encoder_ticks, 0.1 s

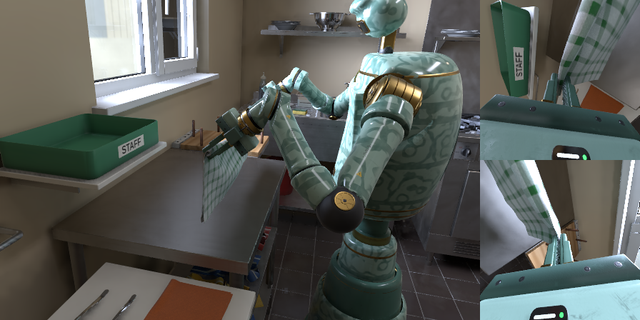R joints 30 53 -17 137 68 -107 -11, 480 -293 1125, 77 1 -63, 63 -1 77, 4. L joints 26 49 -11 136 69 -109 -17, 482 305 1125, 77 -1 -64, -64 1 -77, 12. Torso joints 396. Base. Camera 204 1117 1413, 22 -91 -34, -97 -24 3
2388,2650,1851,3607,2827,831,1927,4,2348,2608,1925,3594,2838,809,1859,12,396,0,0,2048

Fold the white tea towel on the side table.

2429,2646,1843,3589,2863,809,1932,0,2392,2602,1914,3576,2875,776,1871,0,396,0,0,2048
